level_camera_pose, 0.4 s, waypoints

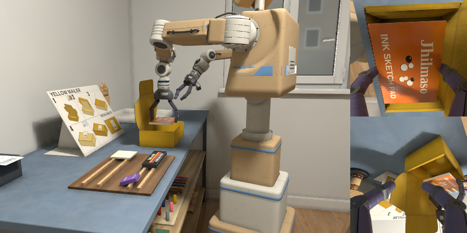R 22 172 1525, -56 74 -36, 55 0 -84, 44, tips 0 -30 146, 0 30 147. L -55 250 1292, 0 100 -1, -98 0 20, 99, tips 0 58 147, 0 -57 147. Base. Camera 362, 0 18 98, 100 1 0
R505543631444574464555500416044t500500500i500500500 L486563573500600499402500520099t500500500i500500500 B500500500

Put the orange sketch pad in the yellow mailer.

R505543631444575464555500416044i500501499 L485572573500600500402500521084t500478500i500532498
